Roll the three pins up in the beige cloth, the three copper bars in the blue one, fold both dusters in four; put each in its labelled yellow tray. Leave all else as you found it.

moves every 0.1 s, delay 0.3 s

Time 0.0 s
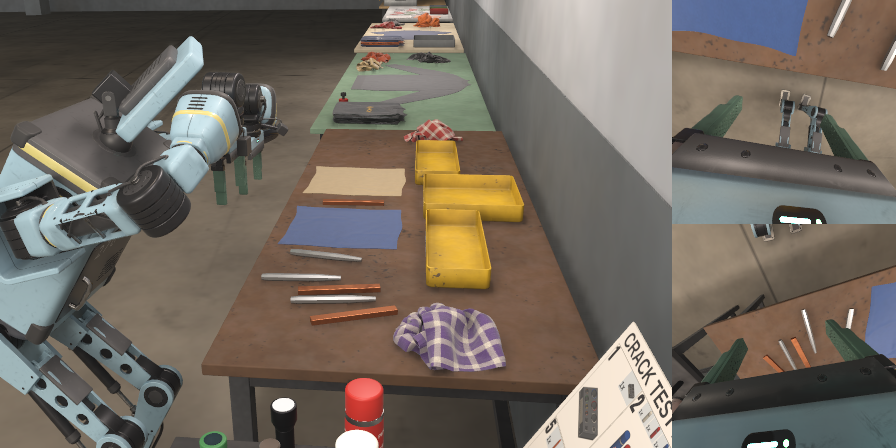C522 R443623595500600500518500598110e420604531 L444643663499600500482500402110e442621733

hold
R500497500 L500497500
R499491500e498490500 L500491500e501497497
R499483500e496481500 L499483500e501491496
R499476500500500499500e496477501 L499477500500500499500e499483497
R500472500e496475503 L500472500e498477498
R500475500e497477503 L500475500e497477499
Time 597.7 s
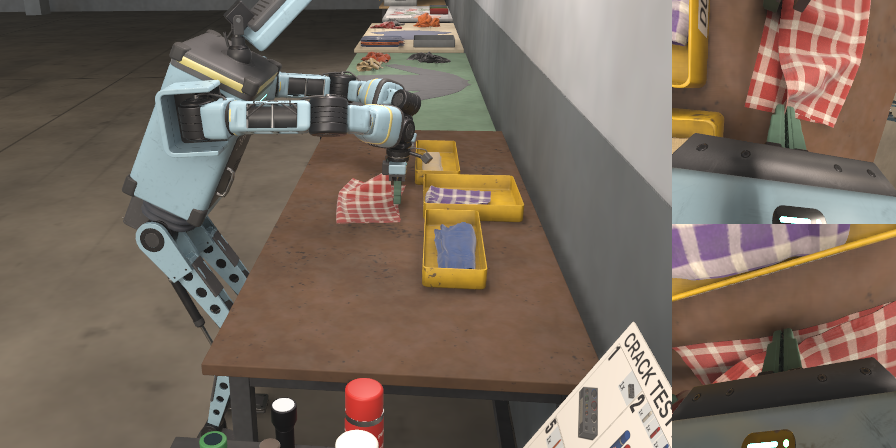C522 R541678732500600500487500401003e493602676 L537669769474592470404479517002e501616845

L508509498502501500500
L505504499502501500500
hold
hold
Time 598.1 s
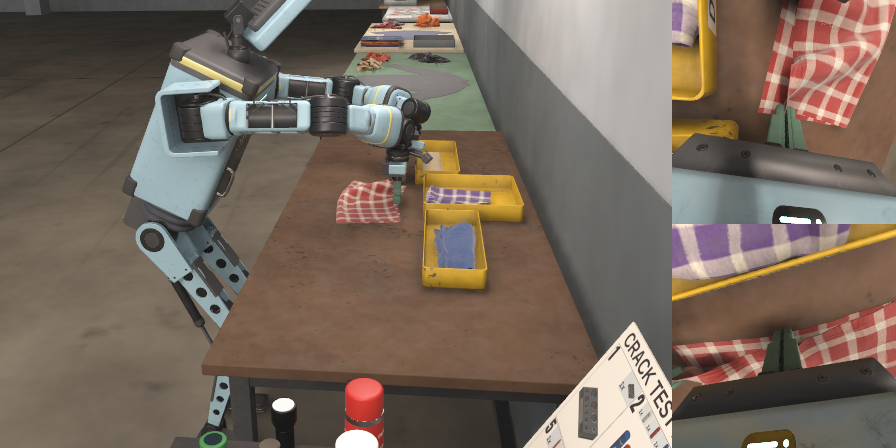C522 R541678732500600500487500401003e493602676 L543675768472593476405476520002e503618837

hold
hold
L500500499500500500515
L500501499500500500513
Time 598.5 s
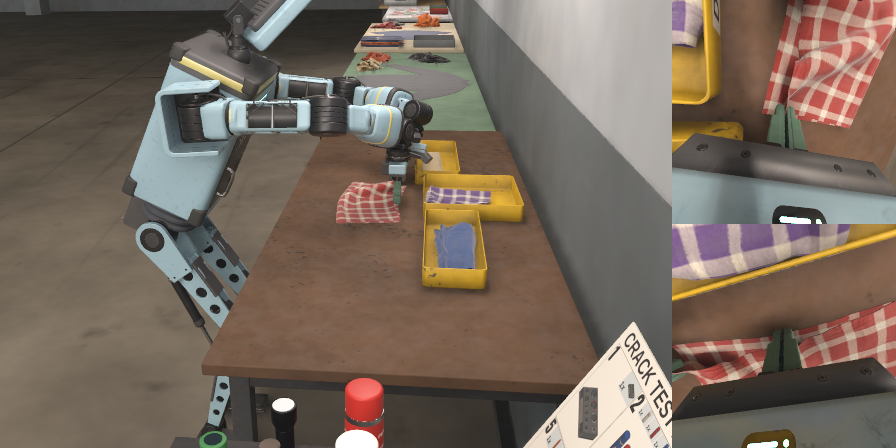C522 R541678732500600500488500401003e493602676 L544676768472593478405476520002e504618835

L500501500
hold
hold
hold
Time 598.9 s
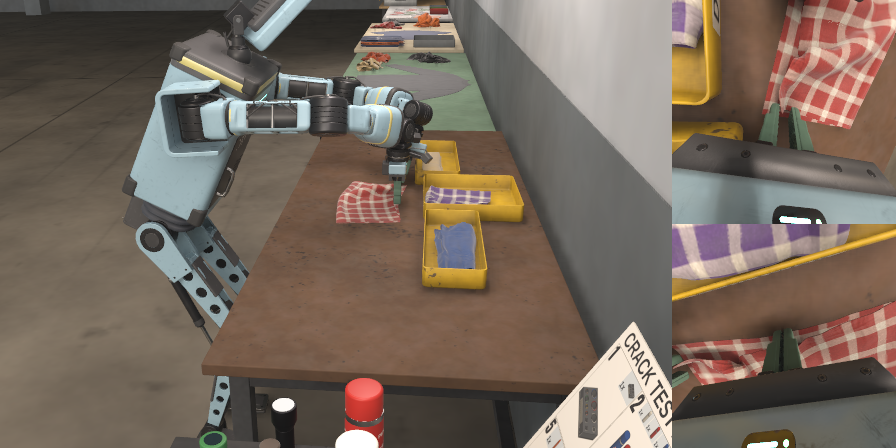C522 R541678732500600500488500401003e493602676 L544676768472593478405476520015e504618835

hold
L501500500
L501501500
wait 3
L508497498499500501503
L514491497499499500508
L511480500499496495500e501486505
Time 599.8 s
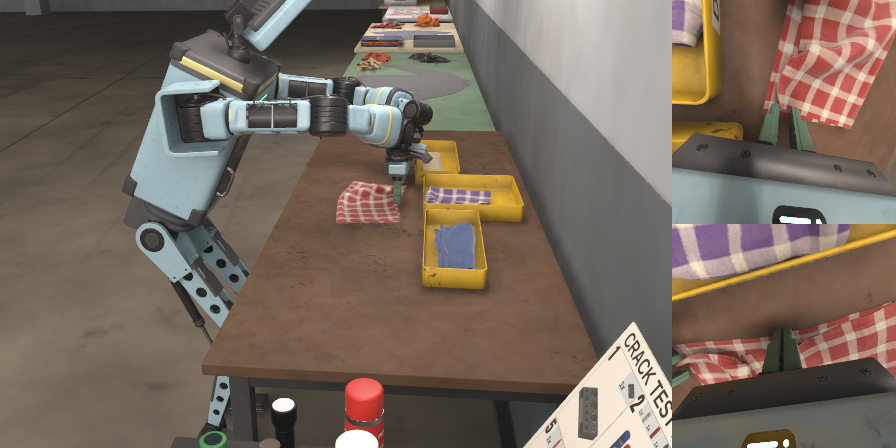C522 R541678732500600500487500401003e493602676 L544676768472593478405476520015e504618835

L503473504499493490504e496481525
L492475505500490491500
L484482503501488494500
L483489501502486497500
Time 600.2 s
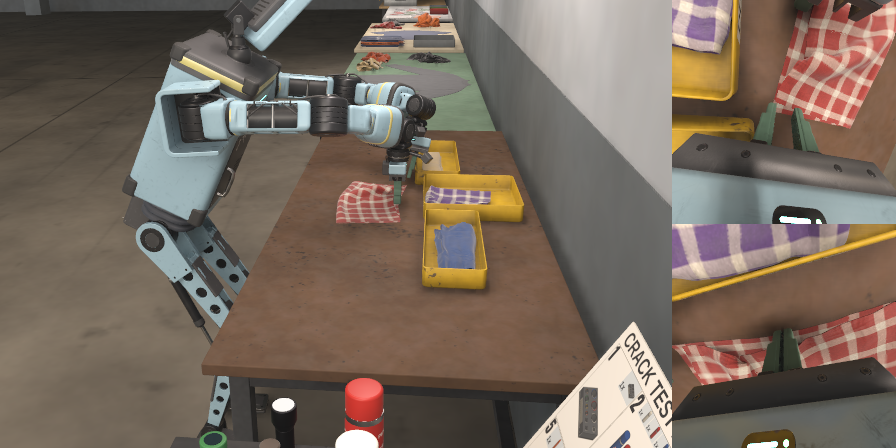C522 R541678732500600501488500401003e493602676 L548670768477594476403481517027e504615834

L483493500504484500505
L482495500504483501500
L480495499504483501503
L479496499504482501500
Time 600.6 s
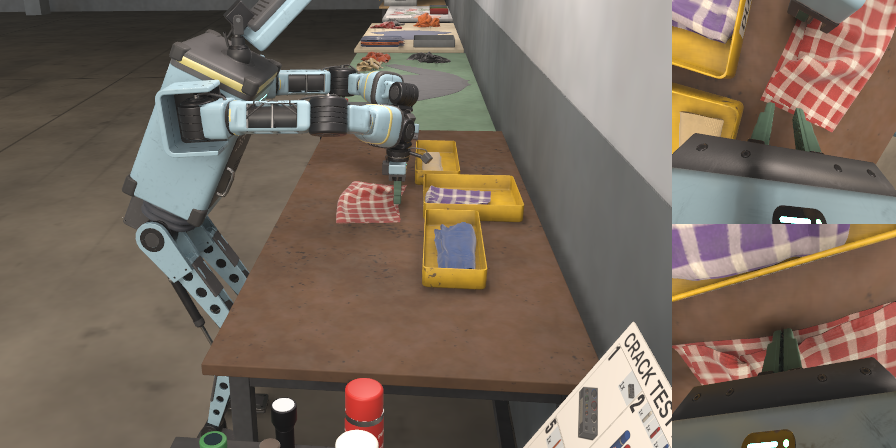C522 R541678732500600500487500401003e493602676 L541663769490596475401489497032e501610845

L479496498504482501503
L479497496504483502500e499491502
L479498495505483502503
L479499494505483501500
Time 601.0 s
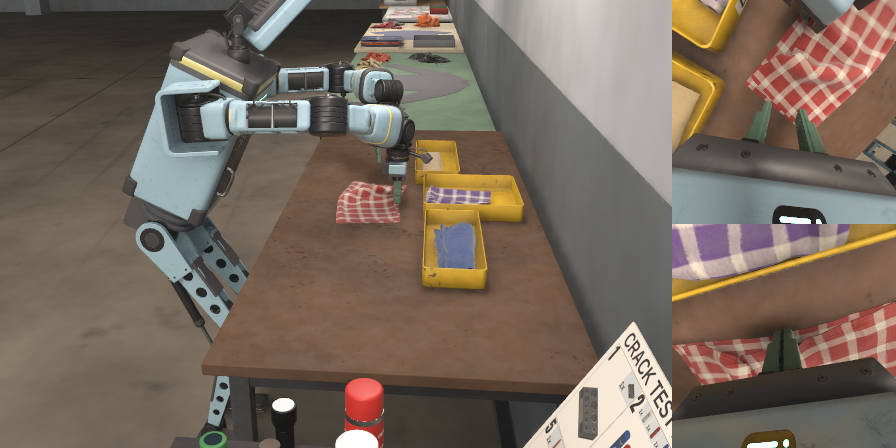C522 R541678732500600500487500401003e493602676 L532661769495598479405489470038e500608849

L480500492504483501503
L481500491504483501500
L481501489504482501503
L481501487503482501500
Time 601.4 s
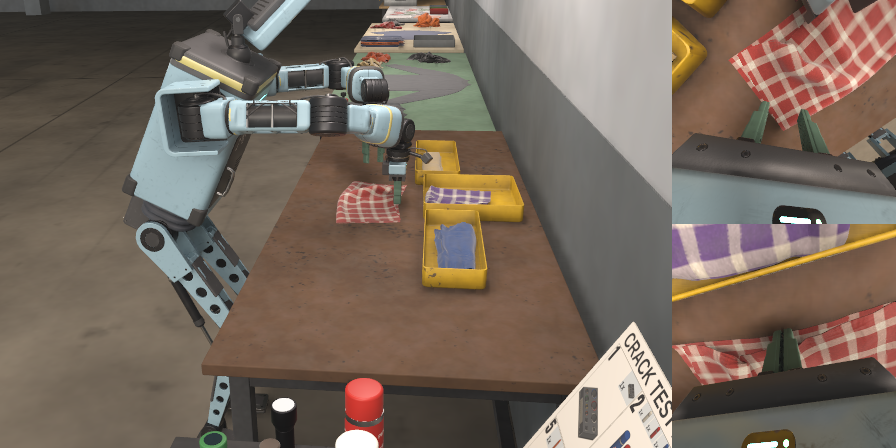C522 R541678732500600500487500401003e493602676 L523660767498599485416491447044e500605849

L482502485503483501503
L484503484504483501500e507495480
L485504484504483501503e507495478
L486504484503482501500
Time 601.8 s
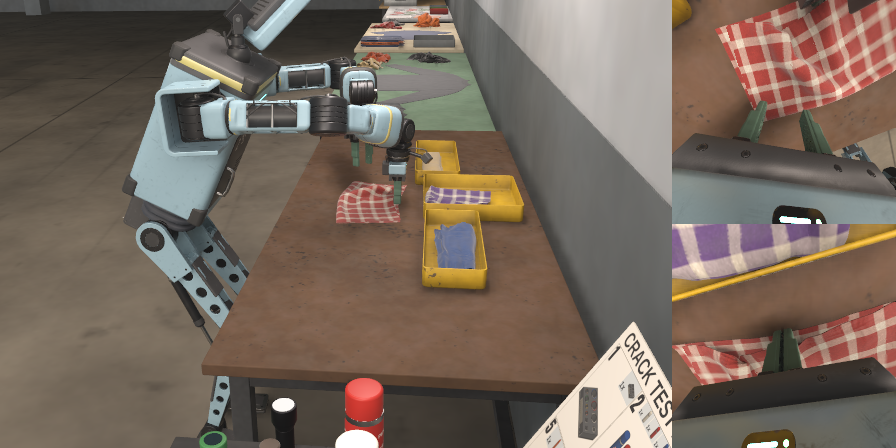C522 R541678732500600500487500401003e493602676 L515660762501600490433493426050e502604845

L486504483503482501500
L487505482503483501500
L487507479503484501500
L488511473501485501500
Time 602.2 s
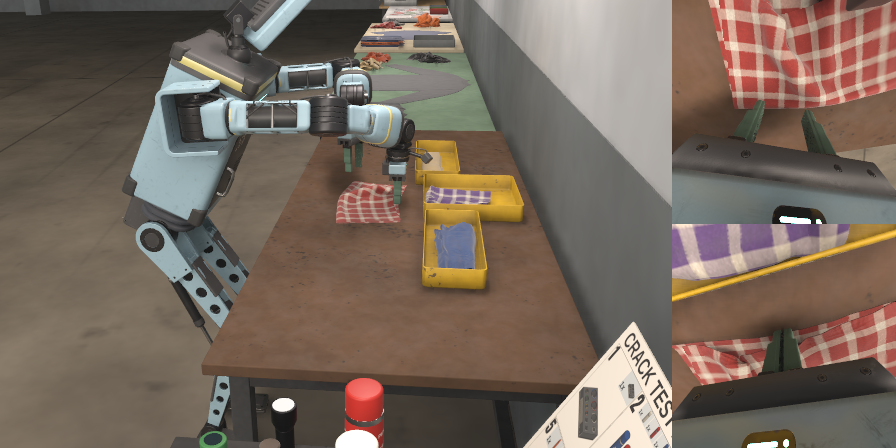C522 R541678732500600500487500401003e493602676 L508661755501600496455497411053e504602836

L489514468500486501503
L492513472500488500500e502505471
L495509479500491500500
L498505489
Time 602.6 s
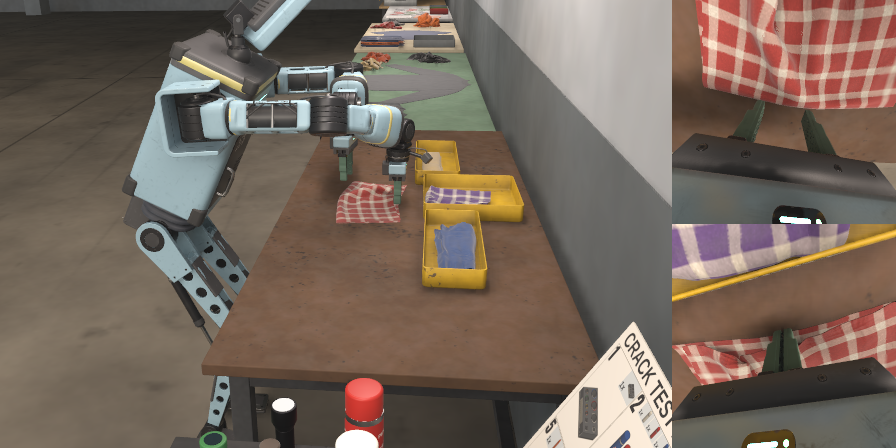C522 R541678732500600500487500401003e493602676 L502665744500600499477500403055e507604824

hold
hold
hold
L497520500500499500500
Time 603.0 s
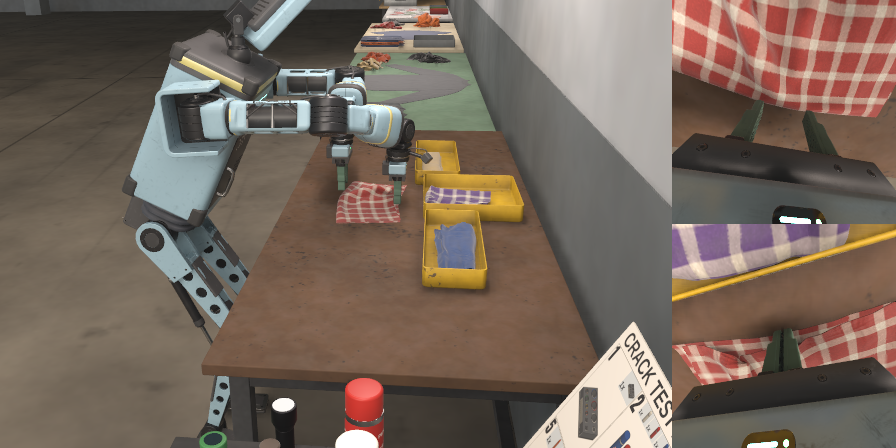C522 R541678732500600500487500401003e493602676 L500668737500600500488500401056e507606814

L494536501
L495528502
hold
L500501500500500500497
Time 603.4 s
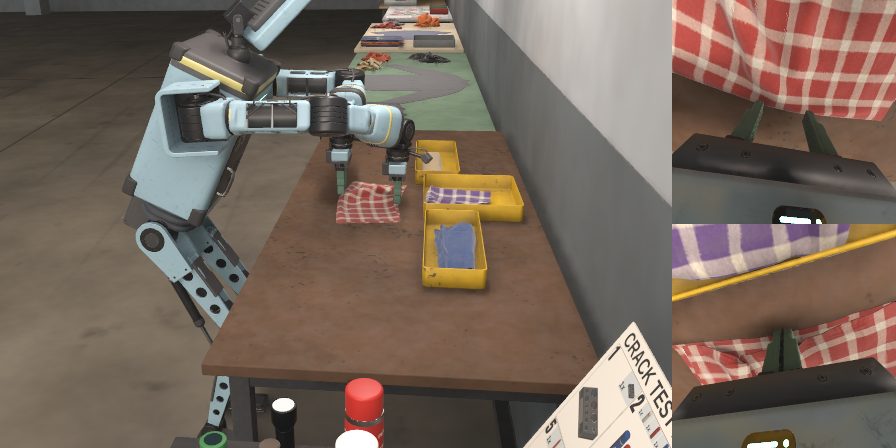C522 R541678732500600500487500401003e493602676 L499674737500600500489500401056e507608814

hold
L500500500500500500490
hold
L501500500500500500510
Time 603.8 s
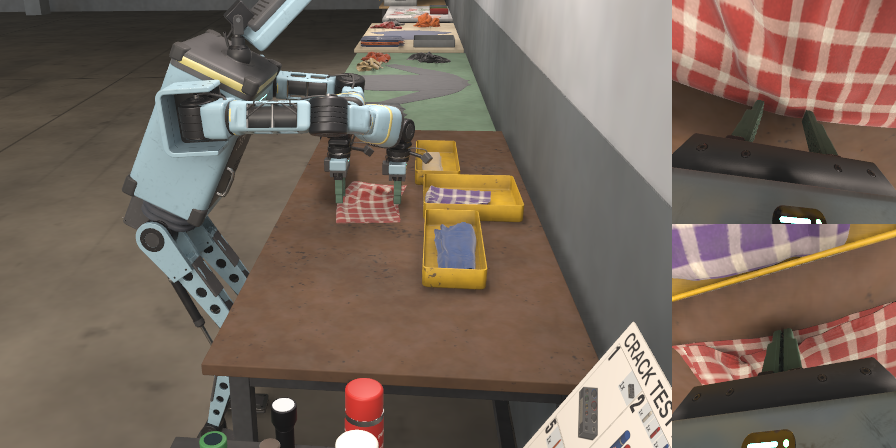C522 R541678732500600500488500401003e493602676 L498679737500600500489500401053e507612814

hold
hold
hold
L500501499
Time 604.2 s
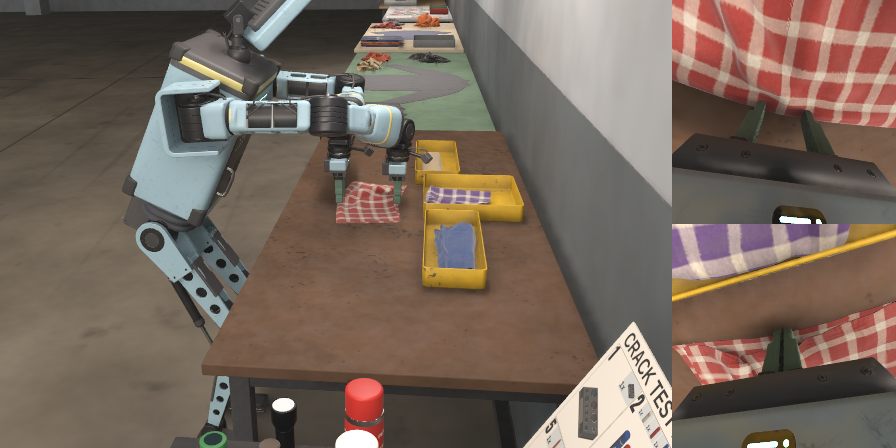C522 R541678732500600500487500401003e493602676 L499679737500600500489500401055e507612814

L500503499
L500504500
L501504500
L501504500
L500504500
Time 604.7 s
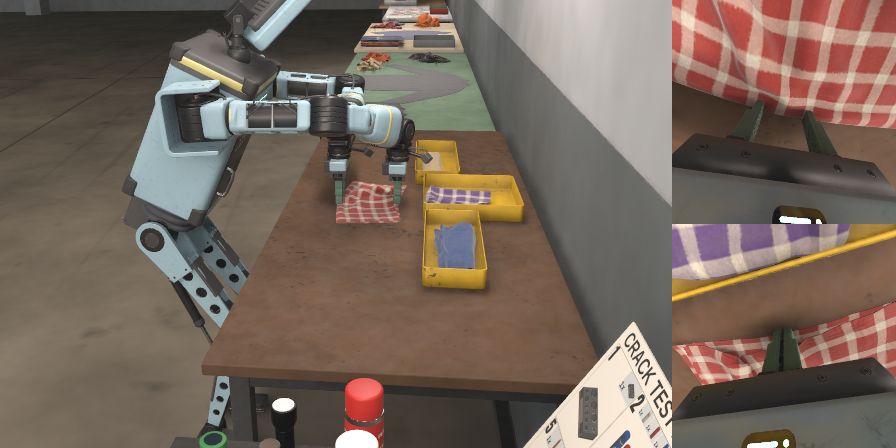C522 R541678732500600500487500401003e493602676 L498679737500600500489500401055e507612814

hold
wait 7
L501504500500500501496
hold
hold
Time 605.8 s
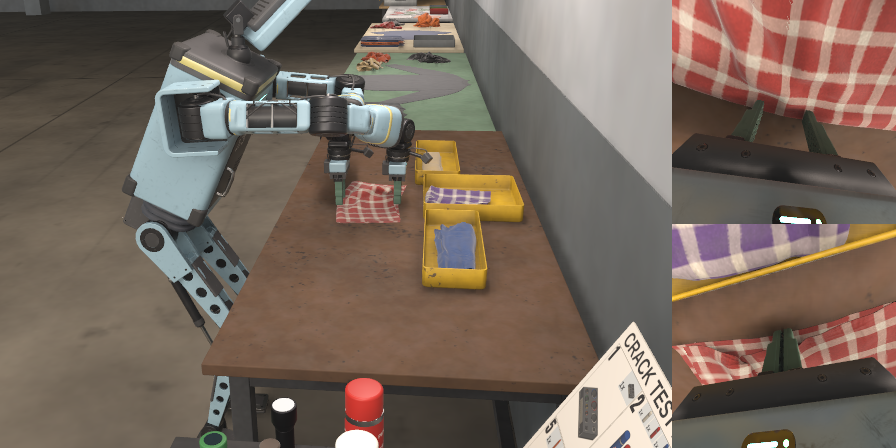C522 R541678732500600500487500401003e493602676 L498680737501600500489500401055e507613814

hold
L500504500500500500496
hold
hold
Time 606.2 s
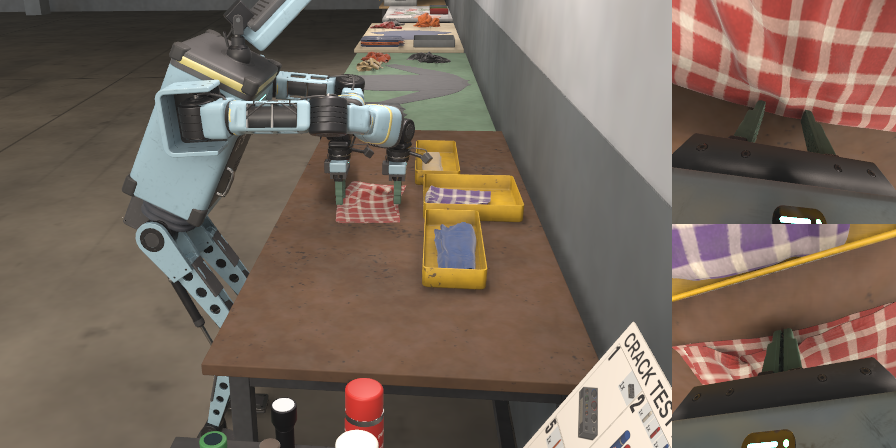C522 R541678732500600500487500401003e493602676 L499680737500600500489500401052e507613814

hold
L500504501500500501496
hold
hold
hold
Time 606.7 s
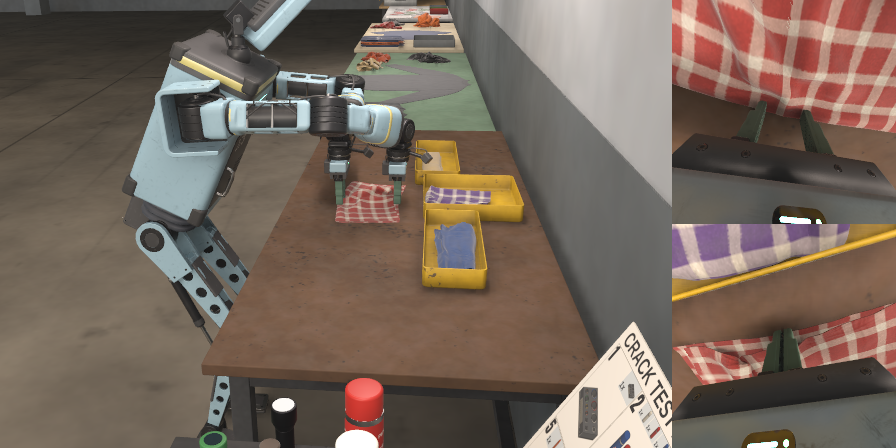C522 R541678732500600500487500401003e493602676 L499680737501600500489500401048e507613814

L500504500500500500496
hold
hold
hold
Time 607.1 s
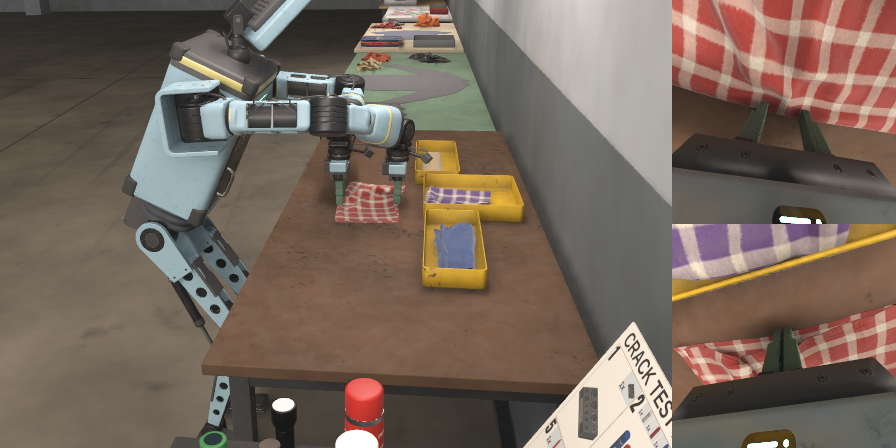C522 R541678732500600500487500401003e493602676 L499680737500600500489500401041e507613814

L500504500500500501496
hold
hold
hold
L500504500500500500496
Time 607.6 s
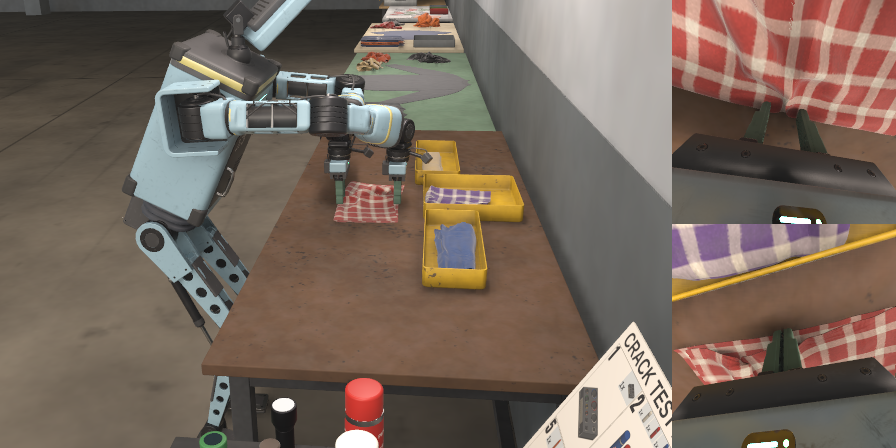C522 R541678732500600500487500401003e493602676 L499680737501600500489500401037e507613814

hold
hold
hold
L500504501500500501496
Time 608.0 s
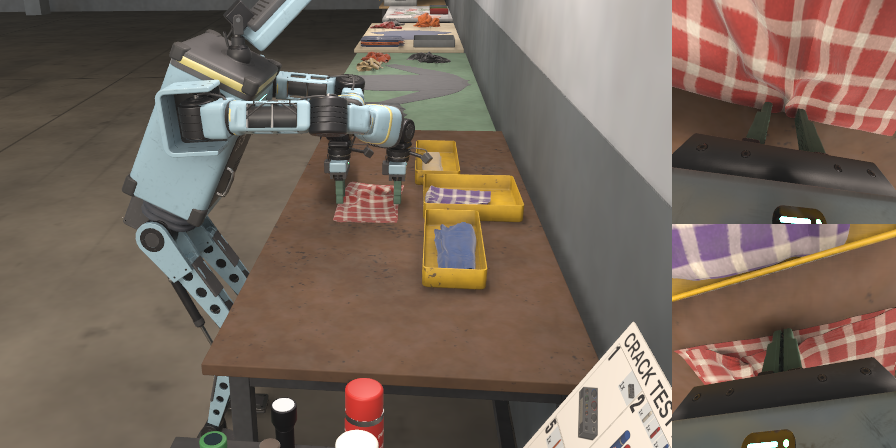C522 R541678732500600500487500401003e493602676 L499680737501600500489500401034e507613814

hold
hold
hold
L500504500500500500496
hold
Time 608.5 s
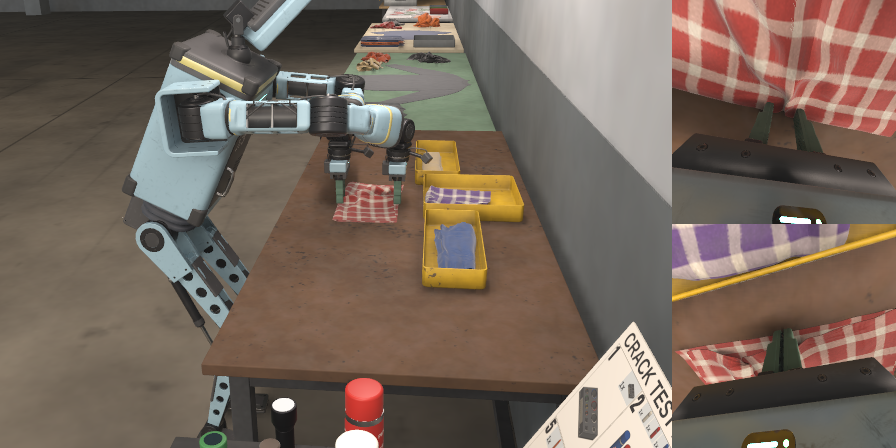C522 R541678732500600500487500401003e493602676 L499680737500600500489500401030e507613814

hold
hold
L500504500500500501495
hold
hold
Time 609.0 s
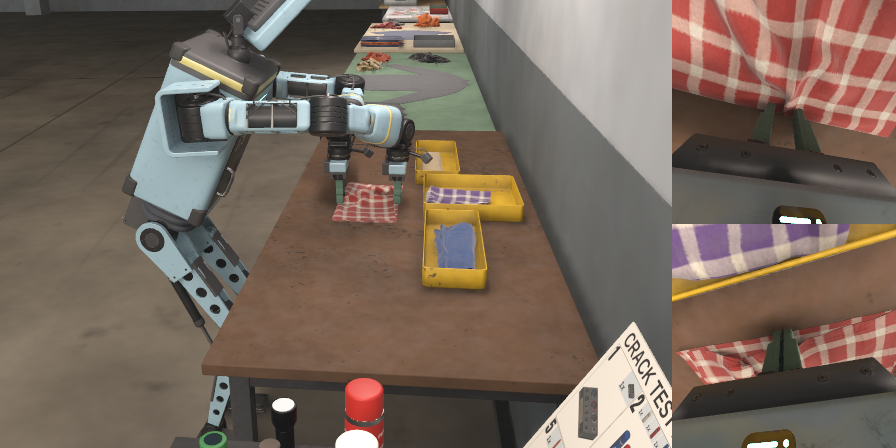C522 R541678732500600500487500401003e493602676 L499680737501600499489500401027e507613814

hold
L500504500500500501497
hold
hold
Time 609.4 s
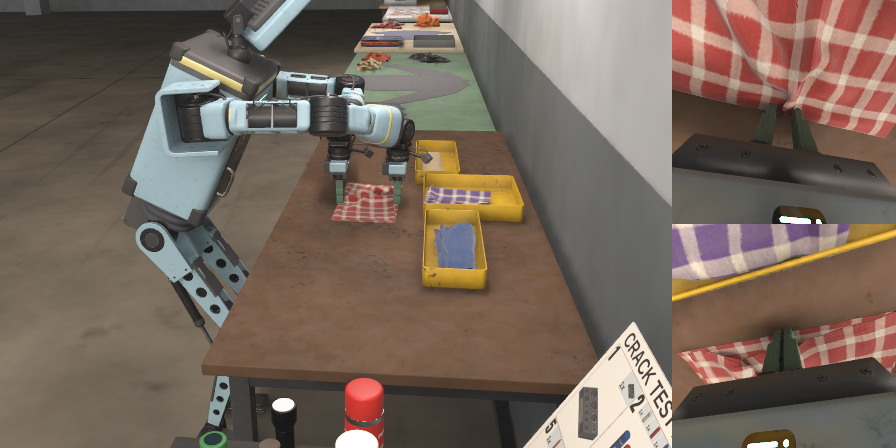C522 R541678732500600500487500401003e493602676 L499680737501600499489500401022e507613814

hold
L500504501500500500495
hold
hold
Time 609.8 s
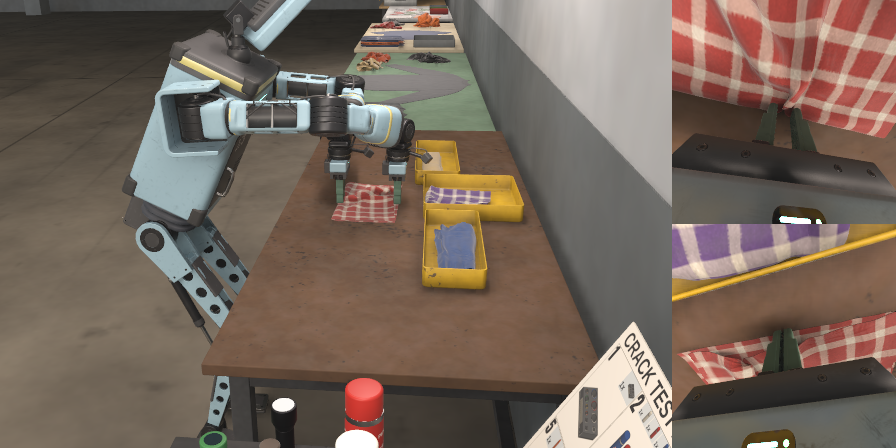C522 R541678732500600500487500401003e493602676 L499680737500600499489499401020e507613814

hold
L500504500501500501492
L500504500501500501492
L500504500500500500503
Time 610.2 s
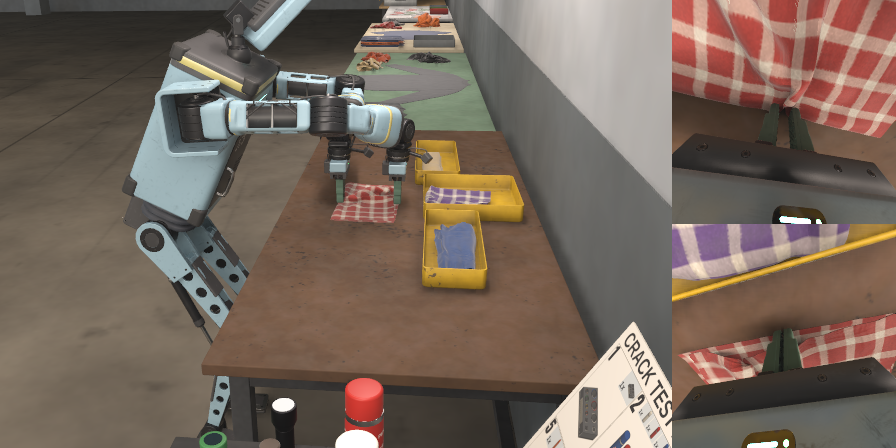C522 R541678732500600500487500401003e493602676 L499680737501600499489499401016e507613814

hold
L500504501500500501495
hold
hold
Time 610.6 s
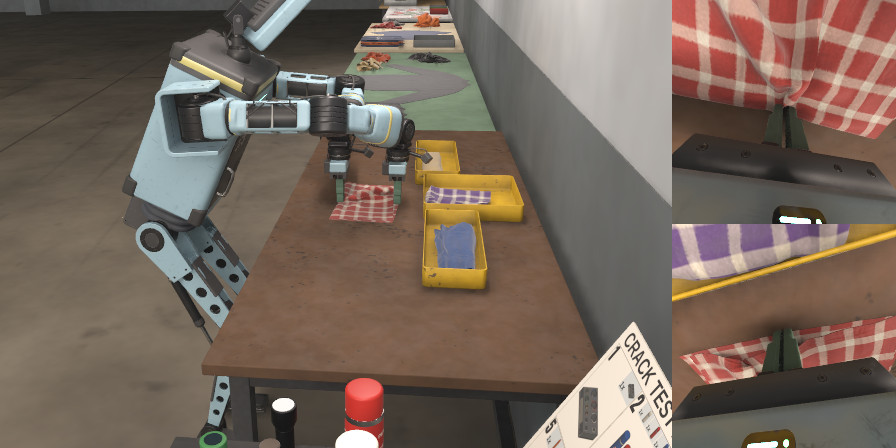C522 R541678732500600500487500401003e493602676 L498680737501600499489500401008e507613814

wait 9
R499500499 L500499500
R499495499 L500494500
R500487500 L501487500501501500500
R500481500 L501481500
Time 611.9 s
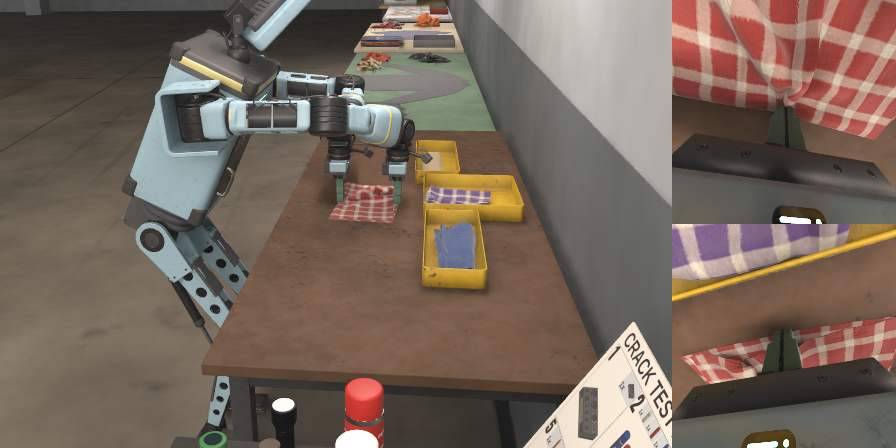C522 R541678732500600500488500401003e493602676 L498680737500600499489499401002e507613814

R500480500 L500480500500501500500
R499481500499500500500 L500480500
R500480500 L500480500
R500480500 L500480501
